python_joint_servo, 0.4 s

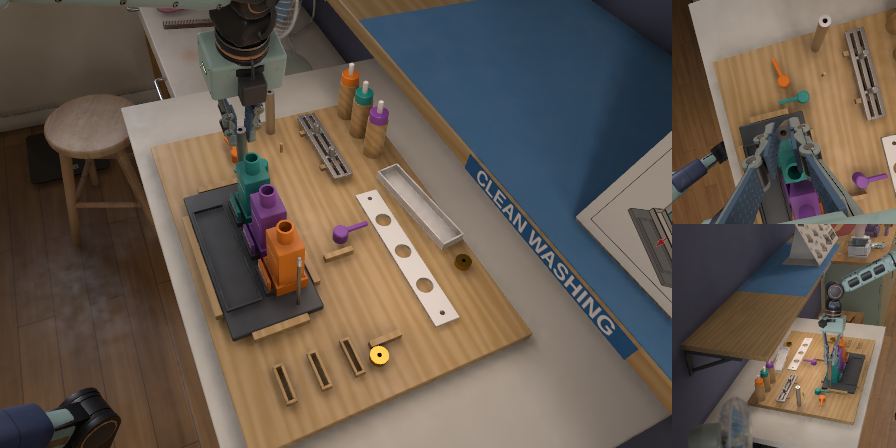R joints 9 26 16 87 9 62 -70, 576 94 163, 9 25 -96, 94 -33 0, 16. Torso joints 307. Base. Camera 250 -398 671, 48 41 -78, 72 -69 8
arm.servo_j([0.154, 0.449, 0.271, 1.522, 0.151, 1.073, -1.216])
arm.gripper.move(0.016)
torso.move(0.307)
base.move(0.000, 0.000, 0.000)

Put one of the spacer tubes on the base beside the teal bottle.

arm.servo_j([0.156, 0.483, 0.270, 1.582, 0.149, 0.980, -1.235])
arm.gripper.move(0.009)
